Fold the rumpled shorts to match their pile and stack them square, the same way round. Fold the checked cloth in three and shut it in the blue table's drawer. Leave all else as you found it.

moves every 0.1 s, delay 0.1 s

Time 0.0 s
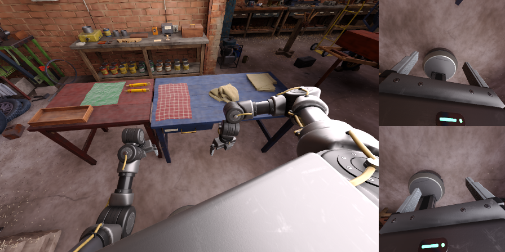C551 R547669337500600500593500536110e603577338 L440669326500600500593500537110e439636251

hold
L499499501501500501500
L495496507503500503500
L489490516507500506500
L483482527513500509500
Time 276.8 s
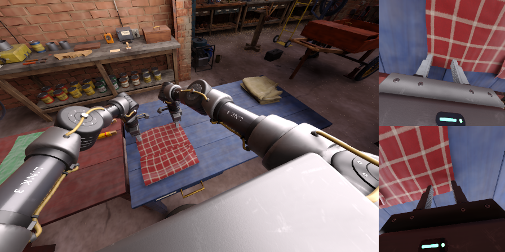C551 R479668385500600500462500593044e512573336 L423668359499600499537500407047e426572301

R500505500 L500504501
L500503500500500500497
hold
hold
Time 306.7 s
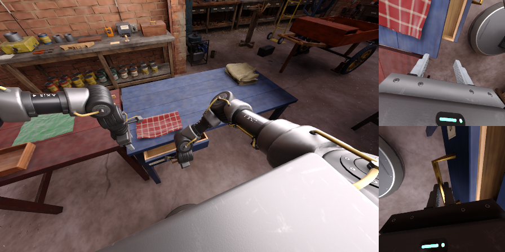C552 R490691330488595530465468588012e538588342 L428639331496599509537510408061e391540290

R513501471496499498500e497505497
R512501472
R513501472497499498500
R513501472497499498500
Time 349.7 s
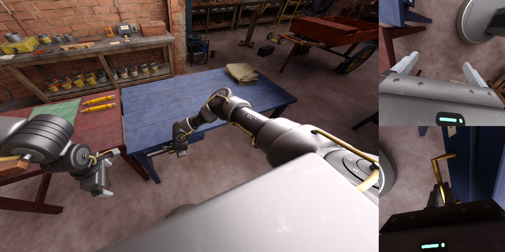C551 R483691349488594531465467588012e535584343 L422630286498600505537505407110e370534274

hold
R496499504
R495499505
R494499507
R494499508
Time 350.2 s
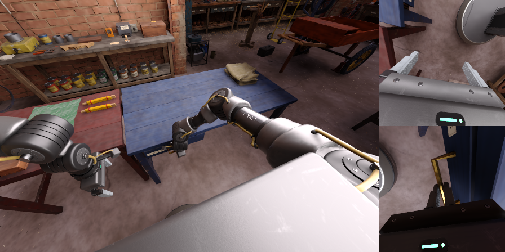C551 R483691350488594531465467588012e535584343 L422630286498600505537505407110e370534274

R494499509
R494499509
R494499508
R494499506
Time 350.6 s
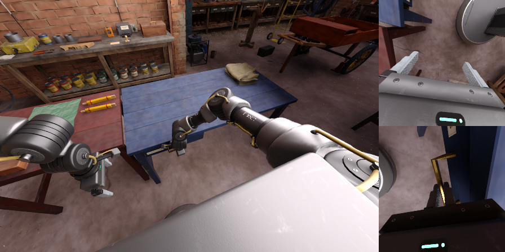C551 R482691352488594531465467588012e535583343 L422630286498600505537505407110e370534274

R495499505
hold
hold
R495499505501499501505
R496499504501499501511
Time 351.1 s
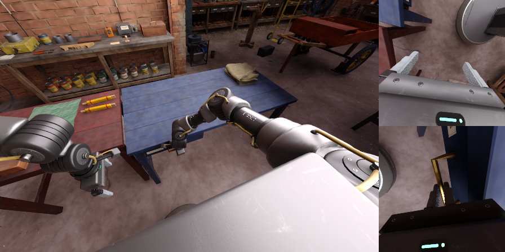C551 R481691353488594531465467588015e535583343 L422630286498600505537505407110e370534274

R496499502
R500501498501499500507
R501500497
R502499497
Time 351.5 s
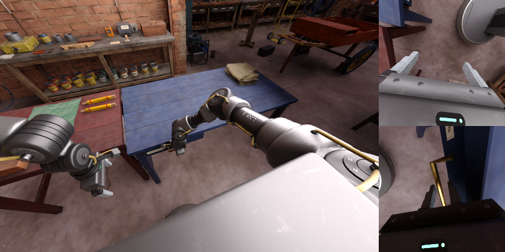C552 R481691352488594532464466587029e535583343 L422631286498600505537505407110e371534273

hold
hold
hold
hold
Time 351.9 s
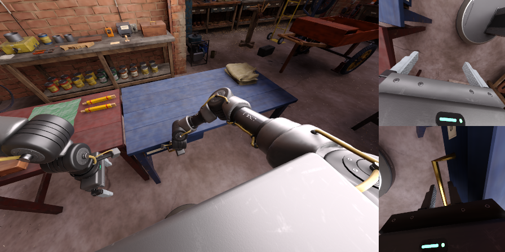C552 R481691352488594532464465587029e535583343 L422631286498600505537505407110e371534273

R501494498
R502487496
R503479493
R503473491e502480507
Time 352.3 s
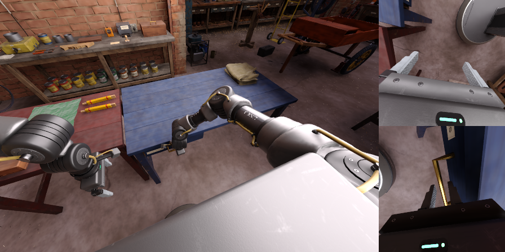C551 R482686350487594532464465587029e536580345 L422631286498600505537505407110e371534273

R504468489e501477507
R504465488500500500508e502476507
R508466487498500499500e505477507
R512468487497500499519e506477506
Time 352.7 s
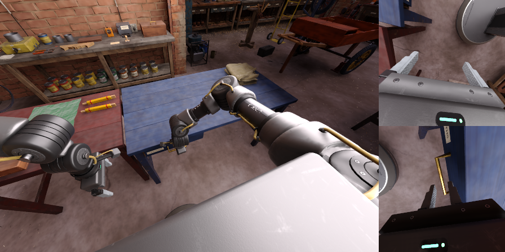C551 R484672345487594532464466587032e538571348 L422631286498600505537505407110e371535273

R518470486497500499500
R522472486496500498512
R526473486496500498500
R529475486496501498510
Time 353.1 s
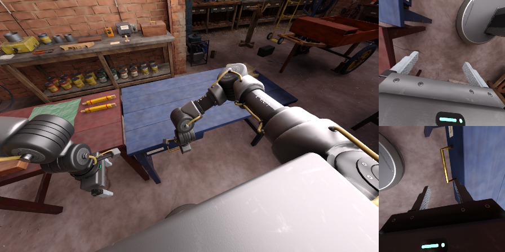C551 R493660339489596527464471588059e544562350 L422631286498600505537505407110e371534273

R530477486496501498500
R529478487495500498510
R529478489495500498500
R530479490495500498509e525478502
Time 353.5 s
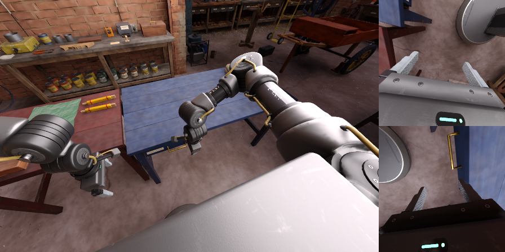C551 R505650334491597521464477590079e553554352 L422631286498600505537505407110e371534273

R532481491495500497500
R533481491495500497510
R534482492495500498500
R535483493495500498507
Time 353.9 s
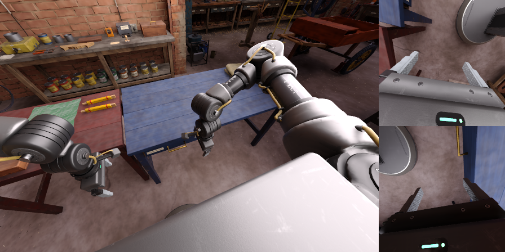C551 R521641330495599514463485592105e566546352 L422631286498600505537505407110e371534273

R534485495495500498500
R530487496496500498504
R524490497497500498500
R517493498498500499500
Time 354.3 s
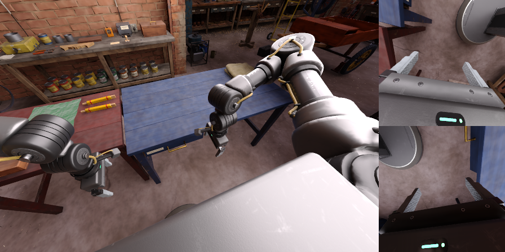C551 R531636329497600509463490592110e580541350 L422631286498600505537505407110e370534273

R510497499
hold
R500500500
hold
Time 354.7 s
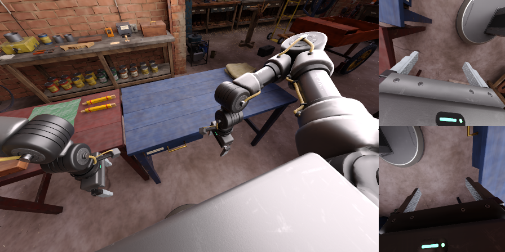C551 R534636328497600508463492592110e584541349 L422631286498600505537505407110e371534273

hold
hold
hold
hold
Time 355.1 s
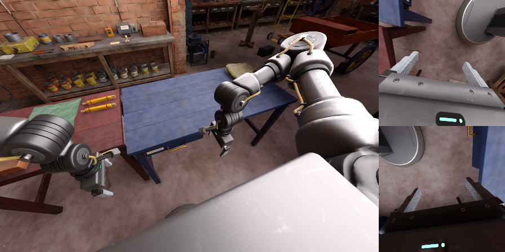C551 R534635328497600508463492592110e584541349 L422631286498600505537505407110e371534273

hold
hold
hold
hold
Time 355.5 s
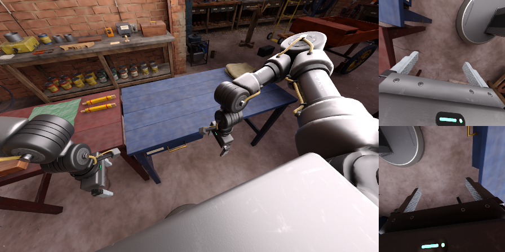C551 R534635328497600508463492592110e584541349 L422631286498600505537505407110e371534273

done
